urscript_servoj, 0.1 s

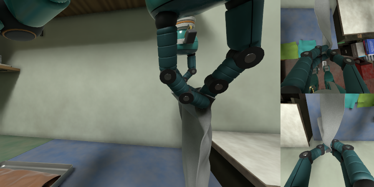R joints 108 42 -67 81 93 -96 -32, 530 -59 1149, 24 2 -97, -8 100 0, 0, tips 0 -4 145, 12 1 145, -12 4 149. L joints 102 33 -57 127 -102 100 15, 335 -44 1118, 47 -20 -86, -19 -97 13, 0, tips 0 4 145, 12 -5 148, -12 -2 145. Torso joints 487. Base. Head 9 0. Camera 197 14 1118, 99 15 0, 15 -99 0
servoj([1.8777, 0.7387, -1.1762, 1.4112, 1.6186, -1.6704, -0.5591]) # right
rq_move(255) # right
set_thumb([0.000, -0.004, 0.145]) # right
set_index([0.012, 0.001, 0.145]) # right
set_middle([-0.012, 0.004, 0.149]) # right
servoj([1.7873, 0.5839, -0.9867, 2.2252, -1.7845, 1.7421, 0.2533]) # left
rq_move(255) # left
set_thumb([0.000, 0.004, 0.145]) # left
set_index([0.012, -0.005, 0.148]) # left
set_middle([-0.012, -0.002, 0.145]) # left
set_torso([0.487])
set_base([0.000, 0.000, 0.0000])
set_head([0.1501, -0.0002])

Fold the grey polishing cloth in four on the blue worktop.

servoj([1.8701, 0.7317, -1.1855, 1.4012, 1.6189, -1.6733, -0.5317]) # right
rq_move(254) # right
set_thumb([0.000, 0.016, 0.133]) # right
set_index([0.012, -0.013, 0.138]) # right
set_middle([-0.012, -0.016, 0.137]) # right
servoj([1.9032, 0.5410, -1.0547, 2.1269, -1.6689, 1.7392, 0.3227]) # left
set_thumb([0.000, -0.018, 0.132]) # left
set_index([0.012, 0.015, 0.138]) # left
set_middle([-0.012, 0.011, 0.138]) # left
set_head([0.1501, 0.0017])
